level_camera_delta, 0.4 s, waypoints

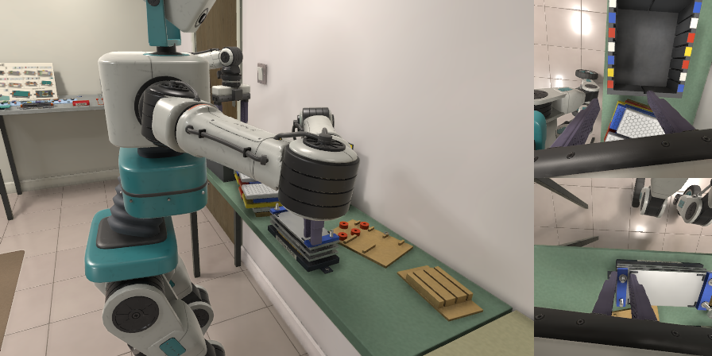R 114 415 695, 6 100 3, -35 -1 94, 23. L -117 323 1229, 0 100 0, 77 0 64, 91. Base. Camera 500, 1 37 93, 100 -2 0

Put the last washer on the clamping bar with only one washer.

R516447509500498500500 L500500500500500500500 B500500500
